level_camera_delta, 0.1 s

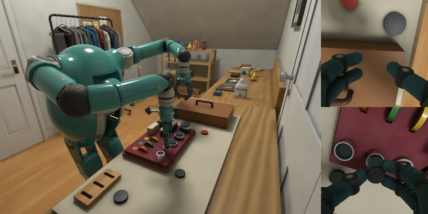R 19 389 633, 1 100 2, 11 -2 99, 15, tips 0 -17 145, 12 16 146, -12 16 146. L 127 342 1006, 0 100 0, -87 0 49, 30, tips 0 24 145, 12 -23 147, -12 -23 147. Base. Camera 508, -1 37 93, 100 2 0

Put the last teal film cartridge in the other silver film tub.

R500509500500500500485t500510497i500494498m500493498 L500500500500500500501t500500500i500500500m500501500 B500500500
